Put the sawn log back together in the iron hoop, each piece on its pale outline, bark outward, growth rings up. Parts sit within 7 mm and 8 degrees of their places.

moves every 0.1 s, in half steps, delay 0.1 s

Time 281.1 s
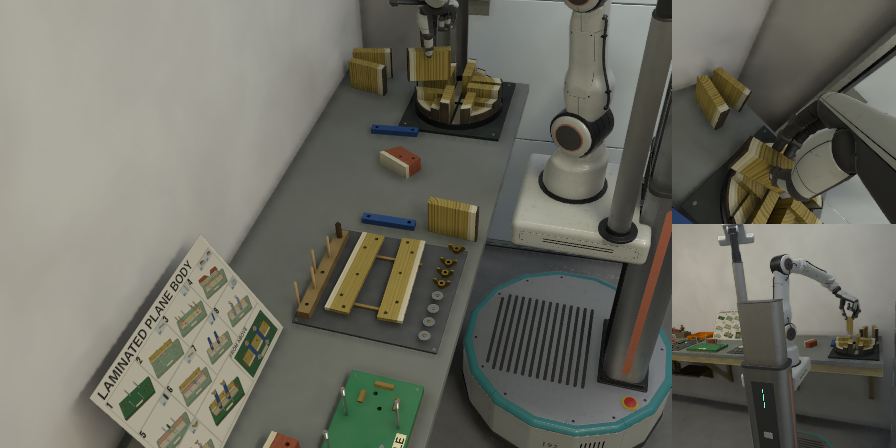C542 R547768728499600500517500599021t521545676i534587678m509588677r485561579l469559573e619679625

R526506516499524496500
R517508510500516497500
R508506504
hold
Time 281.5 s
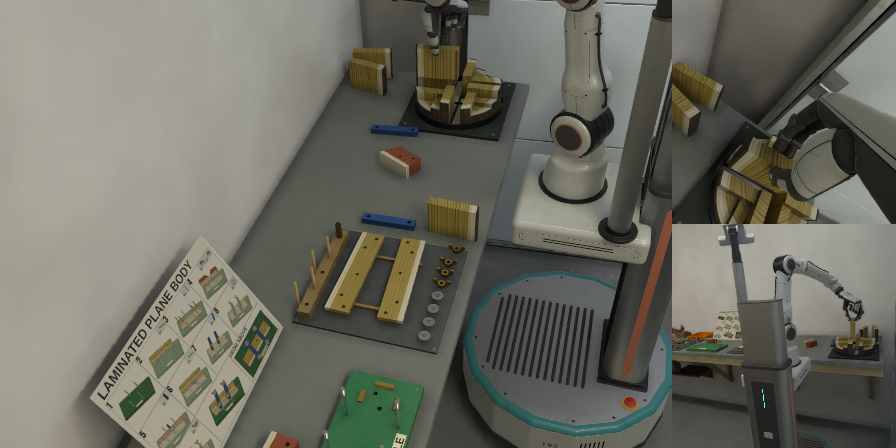C542 R552770731500600500532500595021t521545676i534587678m509588677r485561579l469559573e617679627

hold
hold
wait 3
R500498497
hold
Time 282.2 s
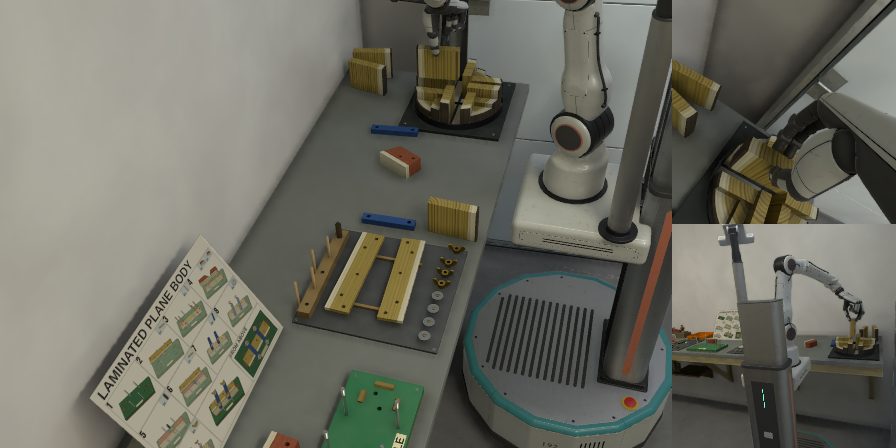C542 R552770731501600500533499595021t521545676i534587678m509588677r485561579l469559573e617679628

hold
hold
R500504500501502502500
R499508498504504502500
R500514497
